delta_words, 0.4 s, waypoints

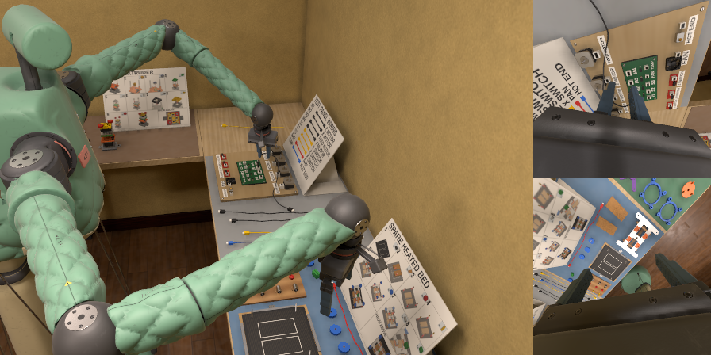R 165 813 756, 0 100 0, -49 0 -87, 110. L 7 1075 1740, 6 98 20, -96 0 28, 25. Base. Camera 1246, 1 56 83, 100 -2 0

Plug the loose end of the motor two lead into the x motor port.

R down 1 L right 22 down 14 near 31 tipaway 11 cw 33 tipright 7 B500500500
